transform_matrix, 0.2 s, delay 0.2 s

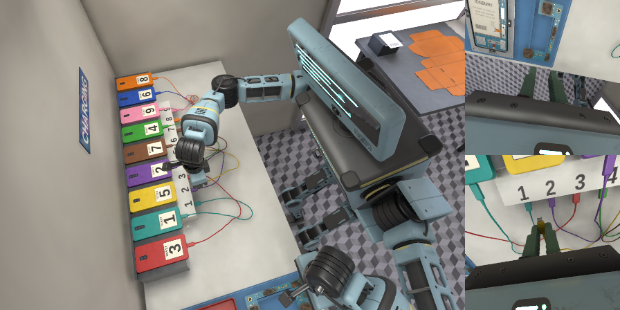R 562 -75 981, -1 1 -100, 5 -100 -1, 11. L 370 342 1093, 1 2 -100, -2 -100 -2, 23. Base. Camera 569 370 1857, -15 -51 -85, -96 29 0
right matrix: 0.999 0.054 -0.006 0.562 0.054 -0.998 0.012 -0.075 -0.006 -0.012 -1.000 0.981; gripper: 0.011
left matrix: 1.000 -0.023 0.011 0.370 -0.023 -1.000 0.016 0.342 0.011 -0.016 -1.000 1.093; gripper: 0.023
base: 0.000 0.000 0.000

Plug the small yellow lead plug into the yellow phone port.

right matrix: 1.000 -0.007 0.003 0.614 -0.007 -1.000 0.009 -0.074 0.003 -0.009 -1.000 0.961; gripper: 0.000
left matrix: 1.000 -0.023 0.011 0.370 -0.023 -1.000 0.015 0.342 0.010 -0.016 -1.000 1.092
